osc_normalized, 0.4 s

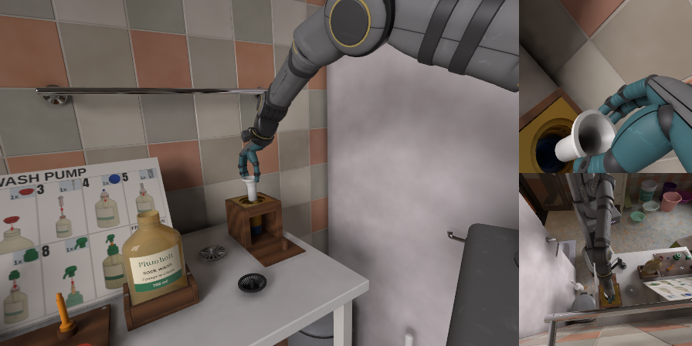R 664 -142 185, 0 -1 -100, 97 -23 0, 49, tips 12 8 105, 18 69 105, 3 70 105. Base. Camera 168 351 338, 67 -72 -20, -74 -67 -7

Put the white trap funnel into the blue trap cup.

[0.000, 0.000, 0.000, 0.000, 0.000, 0.000, 0.15, 0.010, 0.001, 0.001, 0.000, 0.000, 0.000, 0.000, 0.000, 0.000, 0.000, 0.000, 0.000]
